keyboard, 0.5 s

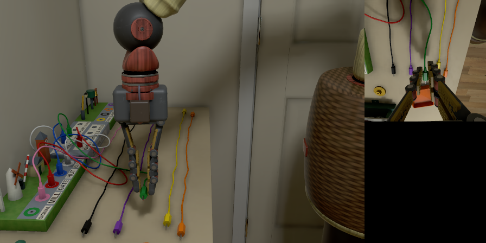R -75 350 592, -1 100 -9, 100 1 5, 13. Base. Camera 433, 0 36 93, 100 1 0

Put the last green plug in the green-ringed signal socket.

> a36 r38 w42 i7 q28 j2 x13
